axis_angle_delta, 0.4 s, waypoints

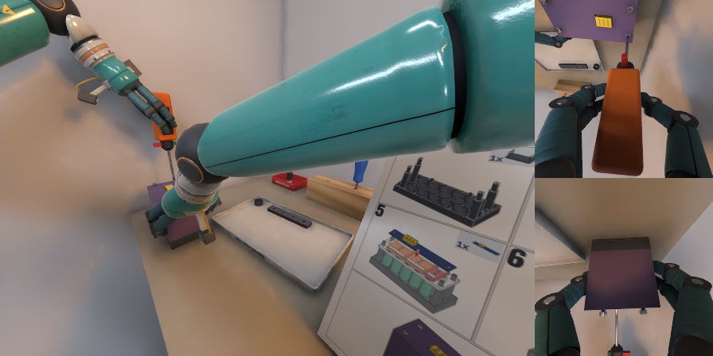R 366 381 54, 18 68 -71, -97 26 0, 74, tips 0 -49 145, 12 42 146, -12 42 146. L 433 515 241, 55 -19 -81, 26 96 -4, 36, tips 0 26 145, 12 -27 146, -12 -26 146. Base. Head 33 20. Camera 186 50 267, 79 51 -34, 54 -84 0

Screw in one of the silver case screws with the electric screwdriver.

right position: 0.1 0.0 0.0; rotation: -0.33 -0.92 -0.23 0.2; gripper: 5.9; thumb: 0.0 2.3 -0.3; index: 0.0 -2.1 -0.3; middle: 0.0 -2.1 -0.3
left position: -0.1 0.0 0.4; rotation: 0.07 0.35 0.93 1.4; gripper: 2.0; thumb: 0.0 -2.9 -1.1; index: 0.0 2.6 -1.0; middle: 0.0 2.4 -0.9
base: 0.0 0.0 0.0
head: -0.1 0.0
